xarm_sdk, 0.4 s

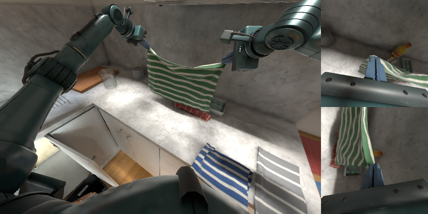R 581 -141 1289, 81 18 -56, 55 11 83, 1. L 736 226 1288, 70 -37 -61, -38 -92 13, 2. Base. Head 12 42. Camera 111 17 1431, 73 15 -67, 21 -98 0
right.set_servo_cartesian([581.0, -140.9, 1288.6, 124.3, -0.6, 102.0])
right.set_gripper_position(11)
left.set_servo_cartesian([736.0, 226.1, 1287.8, 168.1, -51.4, -13.1])
left.set_gripper_position(13)
base.move(0.0, 0.0, 0.0)
head.move(12.0, 42.0)

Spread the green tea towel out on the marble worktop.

right.set_servo_cartesian([587.2, -160.6, 1284.3, 124.3, -0.6, 101.9])
right.set_gripper_position(0)
left.set_servo_cartesian([740.9, 218.5, 1276.9, 167.5, -51.6, -12.5])
left.set_gripper_position(0)
base.move(-0.1, -0.1, 0.0)
head.move(12.1, 42.0)
